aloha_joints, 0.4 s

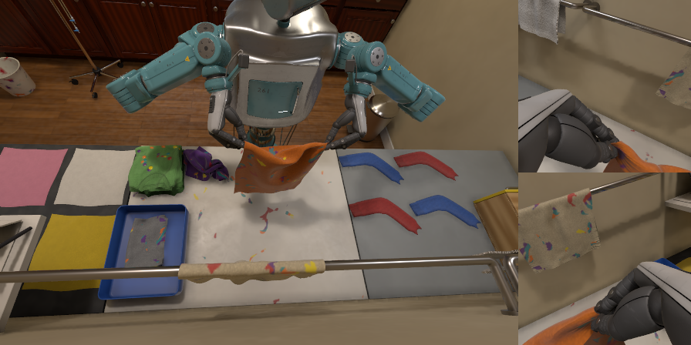R joints 94 43 -50 130 65 -102 135, 474 -123 414, 36 67 -65, 75 -62 -23, 0, tips 14 43 124, 22 50 126, 4 45 124. L joints 98 39 -55 129 64 -103 140, 473 97 415, 37 -67 -64, -75 -62 23, 0, tips 14 -44 124, 22 -50 125, 4 -43 123. Torso joints 301. Base. Camera 800 -139 905, -44 9 -89, 4 100 9
[1.707, 0.688, -0.952, 2.258, 1.116, -1.790, 2.440, 0.00, 0.014, -0.044, 0.124, 0.022, -0.050, 0.125, 0.004, -0.043, 0.123, 1.642, 0.757, -0.869, 2.274, 1.132, -1.785, 2.363, 0.00, 0.014, 0.043, 0.124, 0.022, 0.050, 0.126, 0.004, 0.045, 0.124, 0.301, 0.000, 0.000, 0.000]

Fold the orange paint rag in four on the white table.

[1.727, 0.676, -1.024, 2.302, 1.189, -1.775, 2.545, 0.00, 0.019, -0.076, 0.105, 0.018, -0.026, 0.113, 0.005, -0.034, 0.118, 1.581, 0.835, -0.831, 2.345, 1.224, -1.784, 2.386, 0.00, 0.019, 0.077, 0.106, 0.018, 0.025, 0.113, 0.005, 0.035, 0.118, 0.301, 0.000, 0.000, 0.000]
